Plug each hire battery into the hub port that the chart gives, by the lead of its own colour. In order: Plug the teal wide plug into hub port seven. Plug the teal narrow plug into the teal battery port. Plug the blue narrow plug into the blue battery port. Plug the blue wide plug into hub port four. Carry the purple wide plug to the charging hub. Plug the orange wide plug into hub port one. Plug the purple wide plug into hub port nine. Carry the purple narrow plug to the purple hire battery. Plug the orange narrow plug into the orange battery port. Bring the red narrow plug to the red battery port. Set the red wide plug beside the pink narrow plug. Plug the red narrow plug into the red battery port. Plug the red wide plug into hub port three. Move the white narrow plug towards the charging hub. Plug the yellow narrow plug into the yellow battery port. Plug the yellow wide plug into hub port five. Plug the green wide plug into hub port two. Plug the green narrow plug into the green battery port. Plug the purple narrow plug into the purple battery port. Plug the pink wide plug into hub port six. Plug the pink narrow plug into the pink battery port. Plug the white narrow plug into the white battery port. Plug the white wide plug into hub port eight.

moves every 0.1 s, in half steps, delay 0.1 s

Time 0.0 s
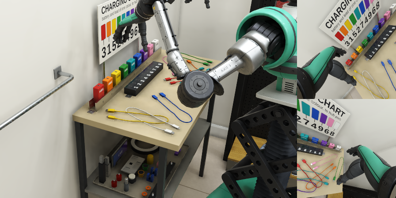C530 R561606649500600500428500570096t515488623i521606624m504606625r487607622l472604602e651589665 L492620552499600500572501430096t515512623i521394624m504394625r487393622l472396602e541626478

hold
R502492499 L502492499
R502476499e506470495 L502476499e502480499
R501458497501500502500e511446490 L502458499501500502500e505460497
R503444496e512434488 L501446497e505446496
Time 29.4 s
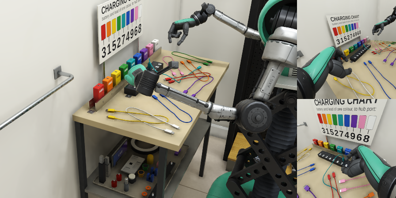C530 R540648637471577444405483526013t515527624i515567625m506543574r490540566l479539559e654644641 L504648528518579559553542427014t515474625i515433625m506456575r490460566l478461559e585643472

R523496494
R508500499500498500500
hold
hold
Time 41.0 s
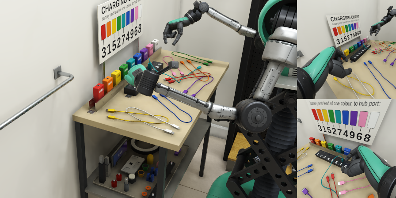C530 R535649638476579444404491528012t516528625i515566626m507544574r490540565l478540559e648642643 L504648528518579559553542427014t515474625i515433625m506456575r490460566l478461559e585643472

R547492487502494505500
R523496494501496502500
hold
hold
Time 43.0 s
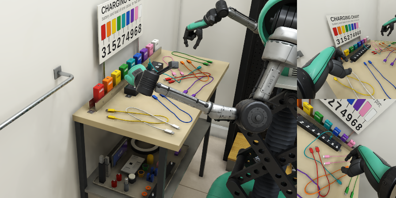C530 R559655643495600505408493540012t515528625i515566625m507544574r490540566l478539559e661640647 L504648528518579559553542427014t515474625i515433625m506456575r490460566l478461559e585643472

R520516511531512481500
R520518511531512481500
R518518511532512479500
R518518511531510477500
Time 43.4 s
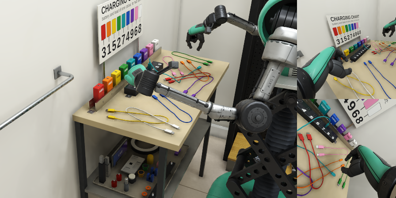C530 R563658646509595528412495546012t515528625i515566625m507544574r490540566l478540559e657639648 L504648528518579559553542427014t515474625i515433625m506456575r490460566l478461559e585643472

R518520511531510477500
R518520511529510478500
R520520511529510478500
R518520511529510478500
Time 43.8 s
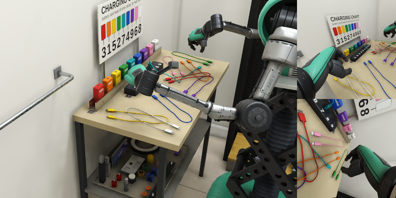C530 R568662649527584547415498552012t515528625i515566625m507544574r490540566l478539559e651640647 L504648528518579559553542427014t515474625i515433625m506456575r490460566l478461559e585643472

R516526510527510481500
R512534508521508484500
R507542506516506486500
R503546503511504491500
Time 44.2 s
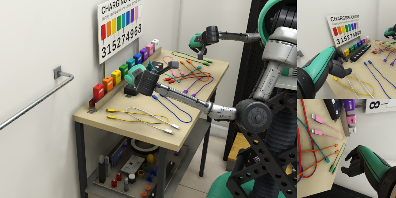C530 R572666651540570559418499558012t515528625i515566625m507544574r490540566l478540559e648640645 L504648528518579559553542427014t515474625i515433625m506456575r490460566l478461559e585643472

R502538499
R502526499502500499500
R500512500502500499500
R500504500
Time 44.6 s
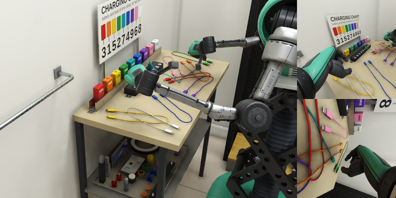C530 R573675652546563562420500560012t515528625i515566625m507544574r490540566l478540559e647642643 L504648528518579559553542427014t515474625i515433625m506456575r490460566l478461559e585643472

hold
R500500500
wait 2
R500508500t500504499i501496499
R498520501t500508498i501492498m500500498r500500499l501500499
R496532500t500503499i500498499m499500500r500500501l501500500
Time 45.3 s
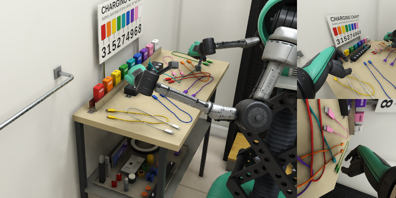C530 R573676652546563563420499560011t515528624i515565625m507544574r490540566l478540559e647642643 L504648528518579559553542427014t515474625i515433625m506456575r490460566l478461559e585643472

R496540500502502499500t500505499i500496499m500500499r500500499l500500499
R497538499t499496501i499504501m500500501r500500501l500500501
R500530500
R500522500
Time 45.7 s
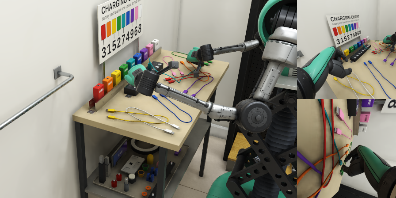C530 R572683652547562563420499560004t515533623i516561624m506544573r490540565l479539559e646644640 L504648528518579559553542427014t515474625i515433625m506456575r490460566l478461559e585643472

R500516500
R500512500
R500510500t501500500
hold
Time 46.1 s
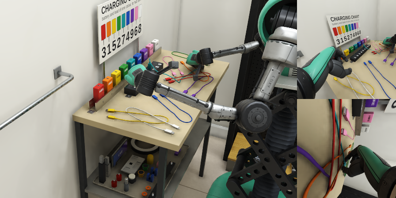C530 R572687652547562563420499560010t514529624i515564625m506544574r490540566l479539560e646644639 L504648528518579559553542427014t515474625i515433625m506456575r490460566l478461559e585643472

Ri500501501
hold
Rt502500501
Rt502502500i500498500
Rt502505500i501495500
Rt502506500
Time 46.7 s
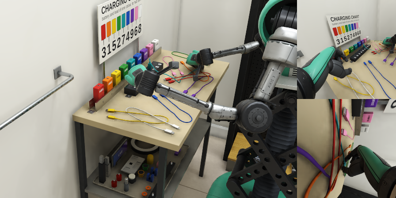C530 R572687652547562563420498560009t514530624i515563626m506544574r490540566l479539560e646644639 L504648527518579559553542427014t515474625i515433625m506456575r490460566l478461559e585643472

Rt501505500i501494500
Rt501505500i501493500
Rt501505500i501492500
Rt501501500i501493499
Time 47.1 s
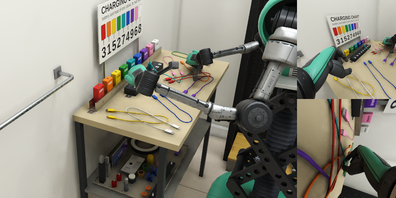C530 R571686652546562563420498560003t514535625i515561627m506544574r490540566l479539560e646644639 L504648527518579559553542427014t515474625i515433625m506456575r490460566l478461559e585643472

Rt502513496i503484494m500500499r500500499l500500499
Rt503523491i505473489m500500497r500500497l500500497
Rt504530487i507466484
R505510498t504528488m500500497r500500497l501501497
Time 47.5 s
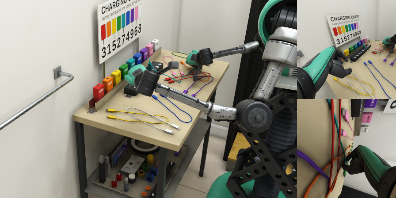C530 R571686652546562564420498560000t514538624i515560627m506544572r490540564l478540558e646644639 L504648528518579559553542427014t515474625i515433625m506456575r490460566l478461559e585643472

R506500499m500500497r500500497l501501498e499496507
R504490500m500500497r500500497l501501498
R503482501m500500497r500500497l500500498
R500478500499500498500t504520492i505474490m500500497r500500497l500500498
